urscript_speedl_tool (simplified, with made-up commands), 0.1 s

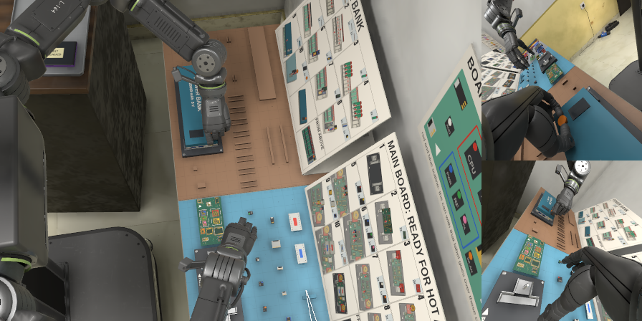R -5 1208 327, 0 100 1, 28 -1 96, 81, tips 13 -10 103, 18 89 104, 3 90 105, -10 90 102, -24 88 86. L -57 1257 621, -1 100 0, -12 0 99, 7, tips 15 -25 90, 16 -51 91, 5 -36 57, -9 -35 51, -18 -34 46. Base. Camera 2140, 1 92 40, 100 -1 0

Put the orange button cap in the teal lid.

right: speedl(in_tool([0.000, 0.000, 0.000, 0.00, 0.00, 0.00]), a=5)
right: rq_move(0)
right: set_thumb([0.000, 0.000, 0.000])
right: set_index([0.000, 0.000, 0.000])
right: set_middle([0.000, 0.000, 0.000])
right: set_ring([0.000, 0.000, 0.000])
right: set_little([0.000, 0.000, 0.000])
left: speedl(in_tool([0.000, 0.000, 0.000, 0.00, 0.00, 0.00]), a=5)
left: rq_move(219)
left: set_thumb([0.000, 0.016, 0.008])
left: set_index([-0.009, -0.020, 0.005])
left: set_middle([0.000, 0.000, 0.000])
left: set_ring([0.000, 0.000, 0.000])
left: set_little([0.000, 0.000, 0.000])
set_base([0.000, 0.000, 0.00])
